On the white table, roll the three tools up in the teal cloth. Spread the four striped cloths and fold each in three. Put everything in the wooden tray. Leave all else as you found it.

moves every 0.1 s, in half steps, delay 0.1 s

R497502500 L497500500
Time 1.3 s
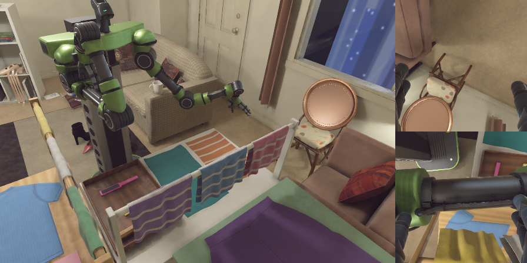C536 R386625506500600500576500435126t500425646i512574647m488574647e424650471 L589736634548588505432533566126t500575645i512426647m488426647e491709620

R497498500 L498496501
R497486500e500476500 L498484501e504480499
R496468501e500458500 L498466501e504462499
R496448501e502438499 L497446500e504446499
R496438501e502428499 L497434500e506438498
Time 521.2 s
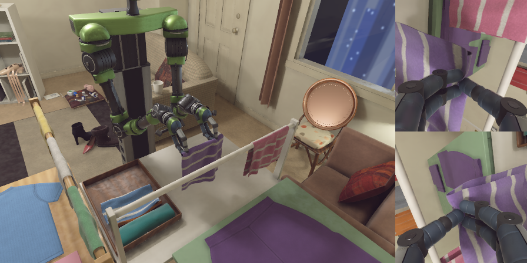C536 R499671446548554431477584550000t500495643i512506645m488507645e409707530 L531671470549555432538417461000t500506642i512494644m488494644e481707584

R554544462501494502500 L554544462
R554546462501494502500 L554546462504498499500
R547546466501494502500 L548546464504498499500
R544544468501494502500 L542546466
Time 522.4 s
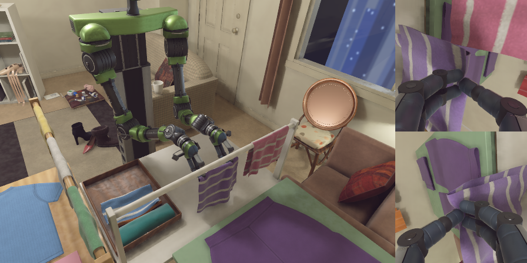C536 R516692433550558435471581550000t500495643i512506646m488507645e416704524 L548692457549558435538418456000t500506642i512494644m488494644e486704578

R476544534 L475544533
R473546537502500503500 L473546537503500500500
R470550542 L470550539502500503500
R468552543502500503500 L468552543504500502500
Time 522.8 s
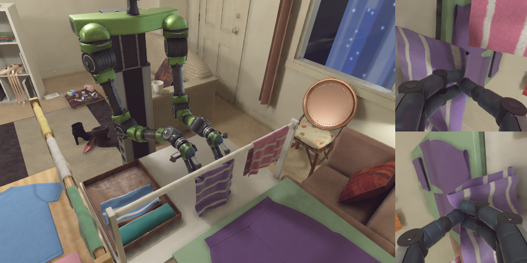C536 R512699438549559436470581551000t500495643i512506646m488507645e409707529 L544699462549559436538419455000t500506642i512494644m488494644e482707586

R465554549502500503500 L463554547504500502500
R461558551502500503500 L461556551
R458558554502500503500 L458558554504502502500
R459558555502500503500 L459558555
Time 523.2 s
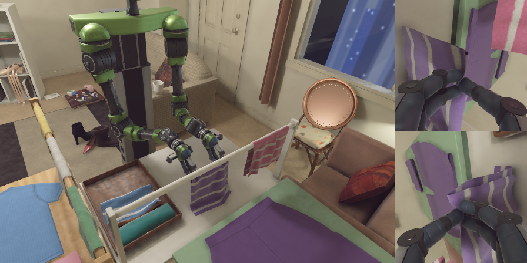C536 R507708446548561437468579552000t500495643i512506646m488507645e401709535 L538708470549561437539420454000t500506642i512494644m488494644e479709595

R459558555502498503500 L457560555504502502500
R459558555 L458558554504500502500
R460558552502498503500 L458558554504500502500
R460558552502500503500 L460556552504500502500
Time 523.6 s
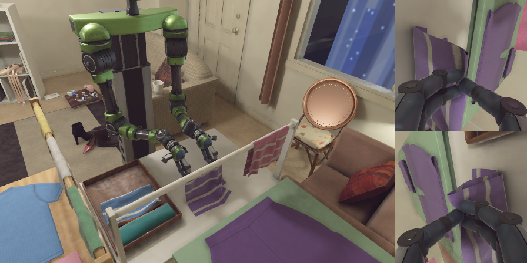C536 R500717454548562438467578552000t500495643i512506646m488507645e392711541 L531717478547562438539422451000t500506642i512494644m488494644e475711605

R463556553502500503500 L461556551
R463556553502500503500 L461558551504500502500
R463558553502500503500 L461558551504500502500
R461558551502498503500 L461558551504502502500
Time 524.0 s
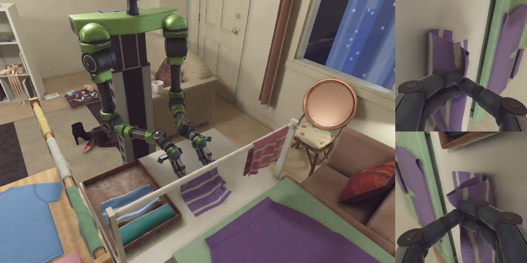C536 R494726463547564439465577554000t500495643i512506645m488507645e384711546 L525726486547564439540423450000t500506642i512494644m488494644e473711614

R462554548502498503500 L463554550504502502500
R463552547504498505500 L465552549504502502500
R466546545 L466546545504500502500
R470542542 L468544540504500502500
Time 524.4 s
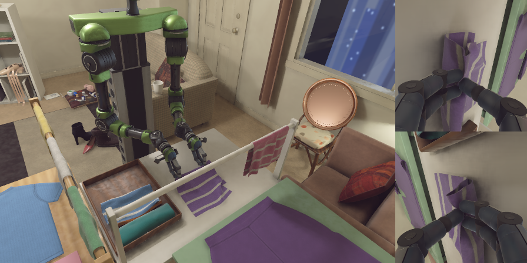C536 R488734470546566440463575554000t500495643i512506645m488507645e376711549 L519734494545566440540425448000t500506642i512494644m488494644e472710623

R473538537501500502500 L473538537
R473534534 L473534534
R476530531 L476530531
R478526527 L478526527
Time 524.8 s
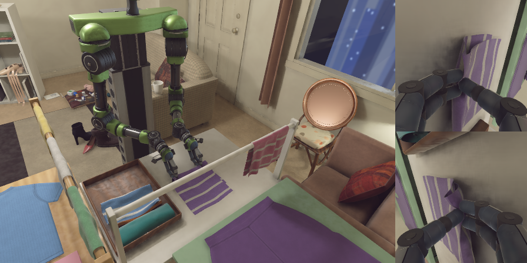C536 R484740476545567441462574555000t500495643i512506645m488507645e371710551 L515740500545567441541426447000t500506642i512494644m488494644e472710628

R485520522 L482520522
R488516517 L488516517
R492510512
L497506505
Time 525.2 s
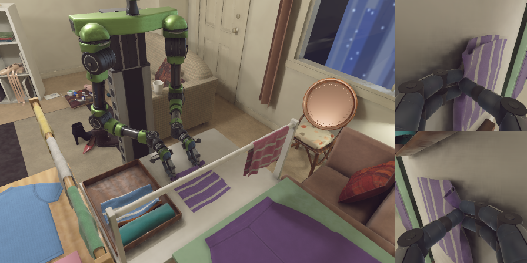C536 R481743479545567441462574555000t500495643i512506645m488507645e368709551 L512743503545567441541426447000t500506642i512494644m488494644e472709631

hold
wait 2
Rt500513493i500488495m500489495 L498502501t500489494i500509496m500508496
Rt500502498i500498498m500498498 Lt500499499i500500499m500500499
Rt500490501i500509500m500509500 Lt500510503i500491502m500490502
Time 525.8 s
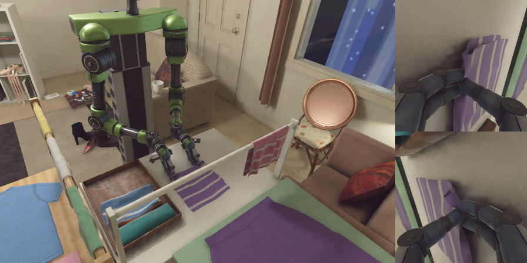C536 R481743480545567441462574555000t500494643i512506646m488507645e368709551 L512743504545567441541426447000t500506642i512493644m488494644e472709631

Rt500486502i500513501m500512501 Lt500514503i500488502m500487502
Rt500485503i500513502m500512502 Lt500513503i500488502m500488502
Rt500492501i500507501m500506501 Li500493501m500494501
Rt500497501
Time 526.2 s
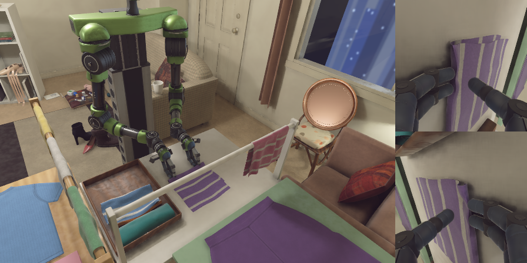C536 R481743480545567441462574555022t500480645i512518646m488518646e368709551 L512743504545567441541426447021t500519645i512481646m488482646e472709631

Ri500501500
hold
Rt500501500
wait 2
R495500507503502500500t500499500i500502501 L495500507m500499500
R492496512504502499500t500498500i500503501m500502501 L490496513501500502500t500502500i500498500m500498500
R485490520507504499500i500504501 L483490521504500505500
R482486522511506501500t500497500i500504500m500503500 L483486524506498508500t500503500i500497500m500497500
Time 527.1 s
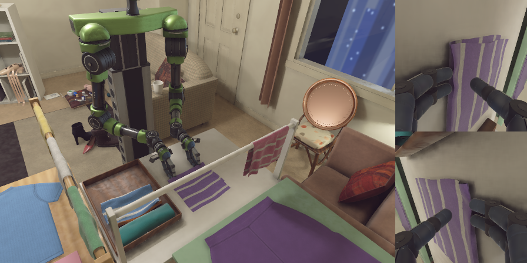C536 R480743481545568441463574556024t500479646i512520647m488520647e367709551 L511743505545568441541426446024t500521645i512480646m488480647e472709633

R483482521515504506500i500502500 L486480521512498511500
R488476514519504511500t500497500i500502500m500503500 L490476516518498514500t500503500i500497500m500496500
R493470508524500517500m500503500 L492470509522500515500
R497466505526498520500t500497500i500503500m500504500 L495468504526500517500t500504500i500496500m500496500
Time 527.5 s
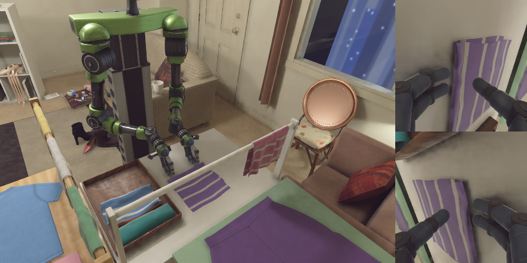C536 R477739484541574446462567563030t500476646i512523647m488522647e366709551 L509739508541574447546433442030t500524645i512477646m488477647e472709633

R498466504526496523500t500497500m500504500 L497468502529500520500
R499470506527496524500i500503500 L498470501530502522500t500503500i500497500m500497500
R502478503526496523500t500498500m500502500 L497478500529502520500
R503486500525496521500 L498484497525502519500
